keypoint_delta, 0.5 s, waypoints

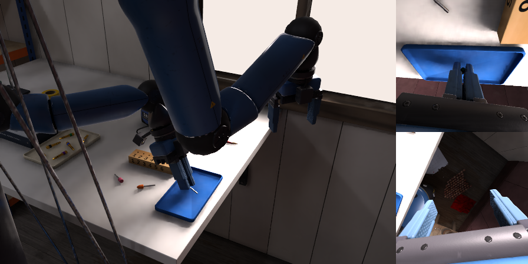R 237 424 791, 6 99 11, 96 -8 26, 94. L -24 542 696, 34 90 -26, 60 0 80, 8. Camera 569, 0 50 87, 100 -1 0

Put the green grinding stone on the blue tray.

R500500500 L500505500511500514490500485
